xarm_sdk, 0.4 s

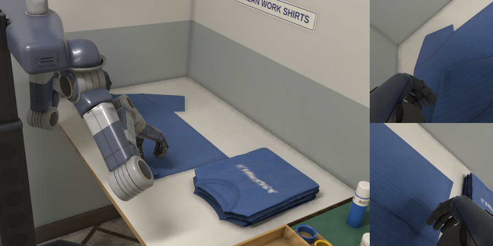R 322 -159 868, 0 0 -100, 100 1 0, 38, tips 15 20 125, 21 73 125, 3 72 125, -13 74 122, -27 76 109. L 349 344 884, 0 0 -100, -100 -5 0, 38, tips 15 -20 125, 21 -73 126, 4 -73 125, -13 -73 121, -28 -76 109. Base. Camera -302 -1289 1692, 49 73 -47, 85 -53 7
right.set_servo_cartesian([322.3, -159.1, 868.0, -179.7, 0.2, 90.5])
right.set_gripper_position(333)
right.move_thumb(15.4, 20.2, 124.6)
right.move_index(20.7, 73.3, 125.2)
right.move_middle(3.5, 72.5, 125.3)
right.move_ring(-12.7, 73.6, 121.6)
right.move_little(-27.2, 75.6, 108.8)
left.set_servo_cartesian([349.2, 343.8, 883.6, 179.8, 0.3, -87.1])
left.set_gripper_position(337)
left.move_thumb(14.7, -19.8, 124.8)
left.move_index(20.9, -72.6, 125.8)
left.move_middle(4.3, -73.1, 125.4)
left.move_ring(-12.7, -73.0, 121.2)
left.move_little(-27.7, -75.6, 109.0)
base.move(0.0, 0.0, 0.0)

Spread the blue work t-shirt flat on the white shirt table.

right.set_servo_cartesian([375.7, -170.3, 879.3, -179.8, 0.3, 90.5])
right.set_gripper_position(334)
right.move_thumb(15.3, 19.9, 124.6)
right.move_index(20.6, 73.2, 125.3)
right.move_middle(3.4, 72.6, 125.3)
right.move_ring(-12.5, 73.3, 121.7)
right.move_little(-27.2, 75.8, 108.8)
left.set_servo_cartesian([423.4, 332.4, 896.7, 180.0, 0.2, -89.5])
left.set_gripper_position(334)
left.move_thumb(14.5, -20.0, 124.8)
left.move_index(21.0, -72.5, 125.8)
left.move_middle(4.3, -73.0, 125.4)
left.move_ring(-12.8, -72.5, 121.3)
left.move_little(-27.7, -75.8, 109.0)
base.move(0.2, 0.0, 0.0)
